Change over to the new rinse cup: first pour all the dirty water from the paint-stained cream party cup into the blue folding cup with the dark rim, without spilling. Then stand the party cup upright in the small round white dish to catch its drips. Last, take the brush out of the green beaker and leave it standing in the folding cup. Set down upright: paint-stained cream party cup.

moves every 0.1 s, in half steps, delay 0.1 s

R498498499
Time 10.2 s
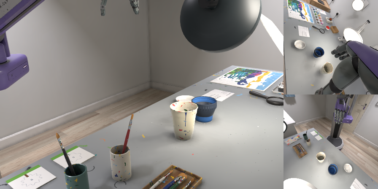C519 R483504493500600500600500508093t515490622i521603619m504605623r487605619l472601598e434466493

R500504496503502499500
R503512490504504497500
R510524483509506496500
R515538474515510494500
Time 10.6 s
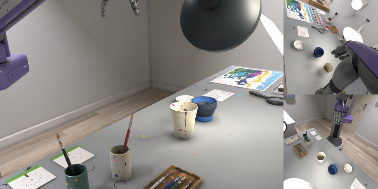C519 R484506492501600502600499507093t515490622i521603619m504605623r487605619l472601598e434467492

R520554461520516493500
R525570452524520490500
R530580446527524488500
R532586442530526487500
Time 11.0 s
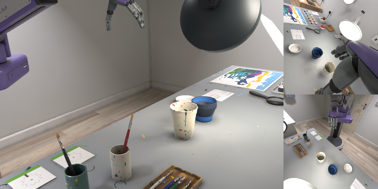C519 R489518485507598516600494495093t515490622i521603619m504605623r487605619l472602598e435477484

R532586440530526487500
R532588440530526487500
R532586442528526486500
R531588441528526486500
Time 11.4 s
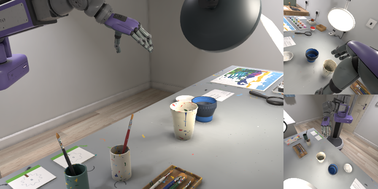C519 R496535474519592535596489475093t515490622i521603619m504605623r487605619l472602598e436496472

R531588441530526487500
R532590442530526487500
R532590442530526487500
R531590444528526486500
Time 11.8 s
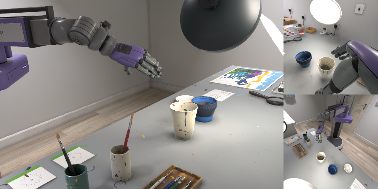C519 R503553463534580549589488457093t515490622i521603619m504605623r487605619l472602598e438515461

R530588446527526488500
R532590447529526489500
R533588454529526489500
R535584467529524489500
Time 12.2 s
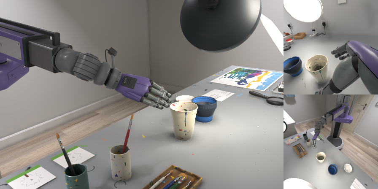C519 R509569453548567556581491442093t515490622i521603619m504605623r487605619l472602598e441536453

R533574482526522490500
R530562492521520491500
R522546501516514493500
R515530506509510496500
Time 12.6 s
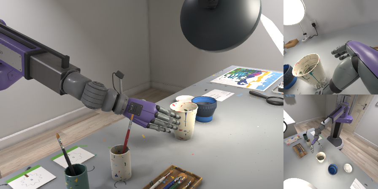C519 R517585448562551559569499428093t515490622i521603619m504605623r487605619l472602598e445553450

R508514507504506497500
hold
hold
hold
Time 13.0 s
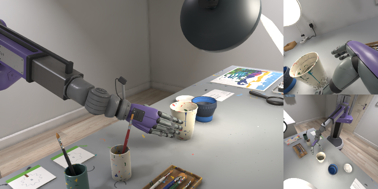C519 R519588449565549558567500426093t515490622i521603619m504605623r487605619l472602598e446559452

hold
R499498502
R499496502
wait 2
R499498502
R506502506
R515506513
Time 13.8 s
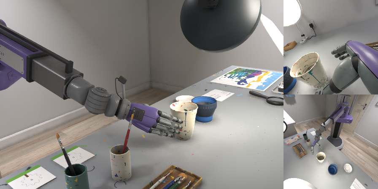C519 R519587450565549558567500426093t515490622i521603619m504605623r487605619l472602598e446558452

R529512526
R541516537502498501500
R545518542
R544516541
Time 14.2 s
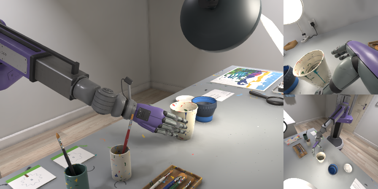C519 R523589453565549559567500426093t515490622i521603619m504605623r487605619l472602598e451560456

R536510534
R528506527
R518502517
R510500510
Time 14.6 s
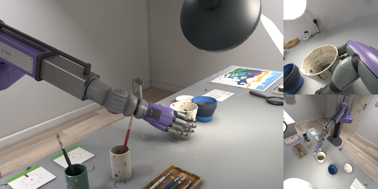C519 R532592461564549559568501426093t515490622i521604619m504605623r487605619l472602598e459563461

hold
hold
Rt500502500i500498501m500498500r500498500l500499501
Rt500505500i500496501m500495500r500495500l500497502
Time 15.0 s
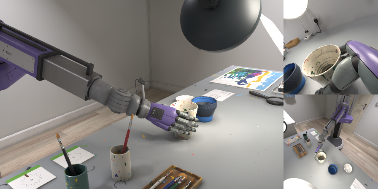C519 R534593463564549559568501426093t515490622i521604619m504605623r487605619l472602598e460563462

Rm500495500
Rt500505500i500501500m500495500r500496500l500497502
Rt500505500m500495500r500496500l500497502
Rt500505500m500495500r500495500l500496502
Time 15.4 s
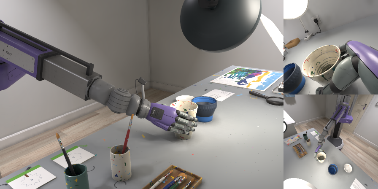C519 R534593463564549559568501426090t515495622i521601620m504600623r488600620l472598600e460563462

Rt500505500m500495500r500496500l500496502
Rt500505500m500495500r500496500l501496502
Rt500504500m500495500r500496500l501496502
Rt500504500m500495500r500496500l500496502
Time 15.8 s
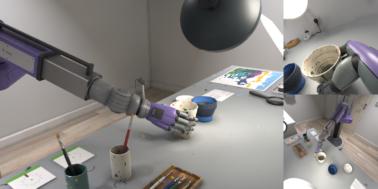C519 R534593463564549559568501426082t515501622i521603619m504594623r488595620l472593603e460563462

Rt500502500i500498500m500499500r500500499l500501500
Rt500510500i500495501m500498500r500501500
Rt501517500i500492502m500495500
Rt501518500i500492502m500494500
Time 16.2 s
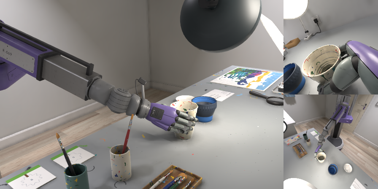C519 R534593463564549559568501426079t515503622i521601620m504593623r488593619l472592603e460563462

R500496500t501521498i500488503m500486499r500499500
R500488500r500496500l500497501
R499478502r500494500l500495502
R497458501i499492502m501490500
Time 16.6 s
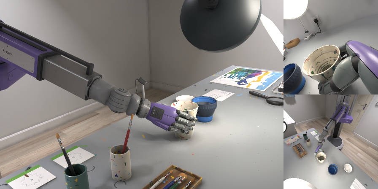C519 R534592463564549559568501426073t515506622i521597621m504591623r488592619l472592603e460562462

R498442499t502521498
R498432499
R498434499
R497448501501500498500
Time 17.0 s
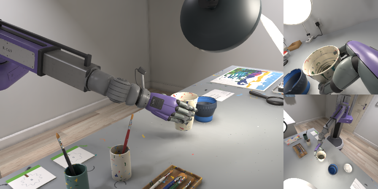C519 R534584463564549559568501426072t514506622i521596621m504590623r488587620l472588605e460554462

R498466499
R498482499
hold
hold
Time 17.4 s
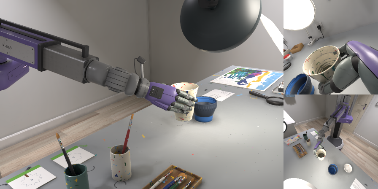C519 R534575463564548559568501426071t515506622i521596621m504590623r488587620l472588605e459548462

hold
R503492502
R510486506500498500500
R521482512498494499500
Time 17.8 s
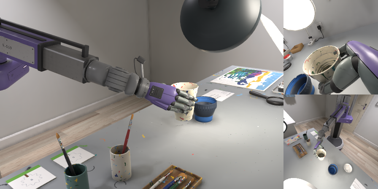C519 R534575463565548559568501426071t515506622i521596621m504589623r488587620l472588605e459548463

R530480519499492497500
R539480524499490497500
R544480524501490498500
R543484522501490498500
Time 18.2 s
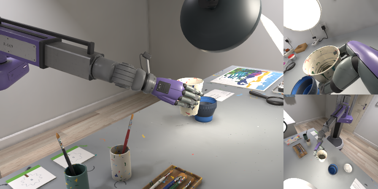C519 R540571466562548562571499430071t515506622i521596621m504589623r488587620l472588605e465545463

R537490521499490497500
R527496517
R516498512500496500500
R507498504
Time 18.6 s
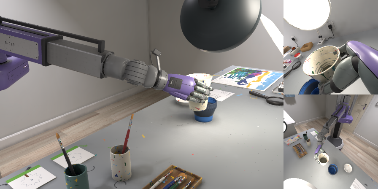C519 R547569470558547566575499434071t515506622i521596621m504589623r488587620l472588605e473544464

R502498501
hold
hold
Ri500494501
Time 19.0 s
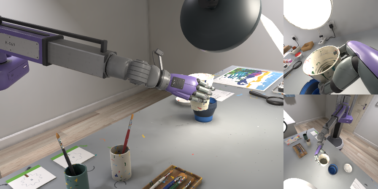C519 R549570471557548567576499435071t515506622i521596621m504589623r488587620l472588605e475544464

hold
hold
R497498498
hold
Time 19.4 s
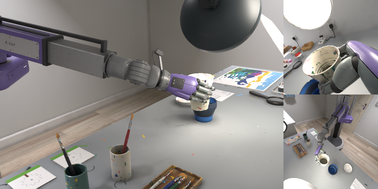C519 R549570471557548567576499435071t515506622i521596621m504589623r488587620l472588605e475544464

hold
hold
R499498502496500500500
R498500503489500503500
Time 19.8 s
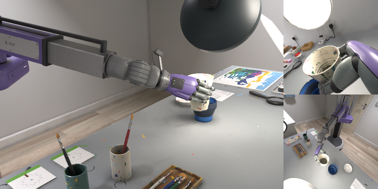C519 R549570471558548567576499435071t515506622i521596621m504589623r488587620l472588605e475545464

R501502507483500506500
R501504510475500509500
R504506514468500512500
R504508518463500513500
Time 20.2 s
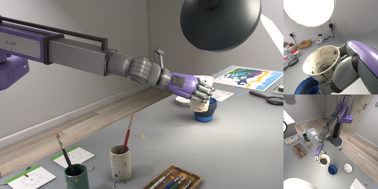C519 R549571472555557561576494435071t515506622i521596621m504589623r488587620l472588605e476543467

R504508518461500512500
R504510521460500514500
R505508519462500515500
R506508522462500515500
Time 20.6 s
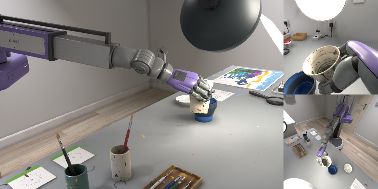C519 R550574475549576543577485438071t515506622i521596621m504589623r488587620l472588605e479539475

R505506519460500514500
R506506522460500514500
R504504521463500513500
R505504519465500513500
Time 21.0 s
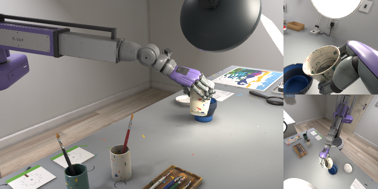C519 R551577478541589521579477444071t515506622i521596621m504589623r488587620l472588605e483537486

R505502516465500513500
R504498514468500512500
R502496513472500509500
R503494511475500509500t502520498i500495501m500492499
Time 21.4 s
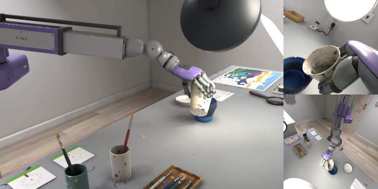C519 R552578481533595499581471450071t515506622i521596621m504589623r488587620l472588605e487536496

R501494510477500508500
R501492507479500509500
R500492509480500507500
R501494507480500507500
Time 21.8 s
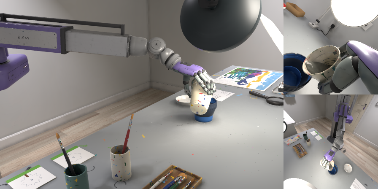C519 R553577483527595483583468455071t516506622i521596621m504589623r488587620l472588605e489535503

R501494507480500507500
R502494508480500507500
R501492510480500507500t500521498
R501494507480500507500
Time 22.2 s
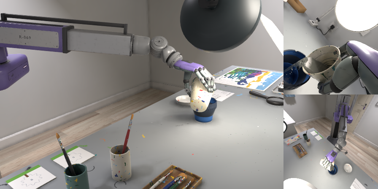C519 R553577484522593470585466459071t516506622i521596621m504589623r488587620l472588605e492536508

R501492510480500507500
R501494510480500507500
R501492510480500507500
R501492510480500507500
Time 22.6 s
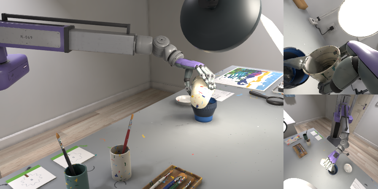C519 R554576485518589459586465463071t516506622i521596621m504589623r488587620l472588605e494536514

R503490511479500509500
R503492511476500510500
R503492511477500508500t499520498
R502492513480500507500
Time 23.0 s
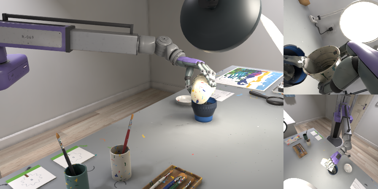C519 R555574487512582444589466469071t516506622i521596621m504589623r488587620l472588605e497537520

R501494507483500506500
R500494504488500505500
hold
hold
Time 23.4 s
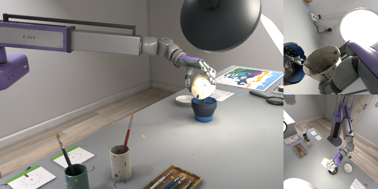C519 R555573488509576435590466473071t514507622i521596621m504589623r488587620l472588605e499539525

Rt502520498
hold
hold
R498498499
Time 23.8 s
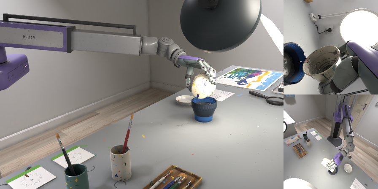C519 R555573489509575434590466474071t515507622i521596621m504589623r488587620l472588605e499539525

hold
hold
hold
hold
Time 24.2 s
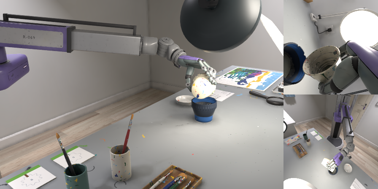C519 R555573489509575434590466474071t515507622i521596621m504589623r488587620l472588605e499539525

hold
hold
hold
hold
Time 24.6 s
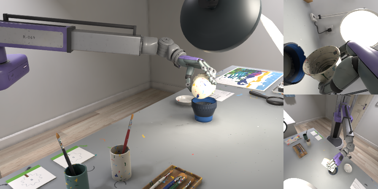C519 R555573489509575434590466474071t515507622i521596621m504589623r488587620l472588605e499539525

hold
hold
hold
hold
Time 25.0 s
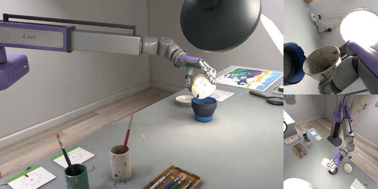C519 R555573489509575434590466474071t515507622i521596621m504589623r488587620l472588605e499539525

hold
hold
hold
hold
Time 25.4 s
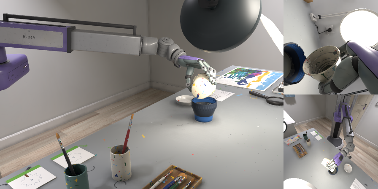C519 R555573489509575434590466474071t515507622i521596621m504589623r488587620l472588605e499539525

R497496498503500499500
R496496495506500497500
R496494491513500493500
R495494488520500493500
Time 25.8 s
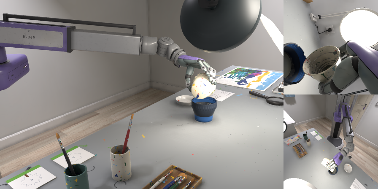C519 R555573489509576436590466473071t515507622i521596621m504589623r488587620l472588605e498538524

R492490486525502491500
R491488488530502487500
R491484495534502485500
R490482506537502484500
